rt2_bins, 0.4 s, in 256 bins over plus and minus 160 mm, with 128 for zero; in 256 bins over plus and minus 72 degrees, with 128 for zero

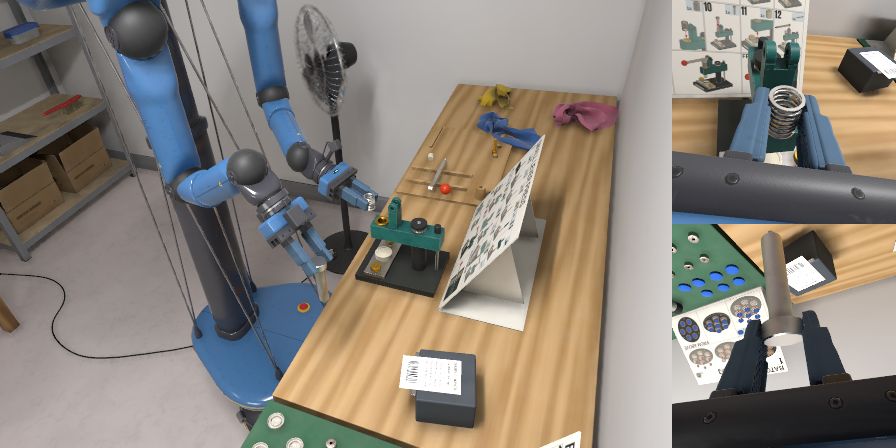R 489 -350 1053, 66 -18 -73, 26 97 0, 33. L 461 -31 973, 93 -24 -27, -25 -97 0, 27. Base. Camera 884 -978 1717, -38 69 -61, 91 41 -10

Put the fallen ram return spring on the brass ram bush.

0 128 128 128 128 128 128 254 150 122 114 128 128 128 254 128 128 128
